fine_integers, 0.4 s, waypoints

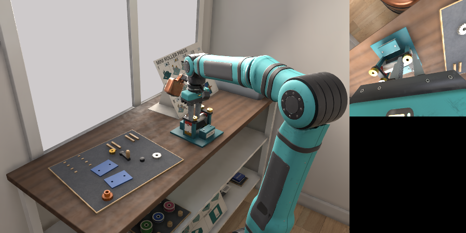R 405 -305 117, 0 0 -100, 49 87 0, 24. Camera 32 795 740, 34 -81 -47, -92 -39 2
40498,-30462,11684,8020,30327,6,2384

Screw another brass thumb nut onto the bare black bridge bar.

40214,-30342,11470,22018,22481,16,0
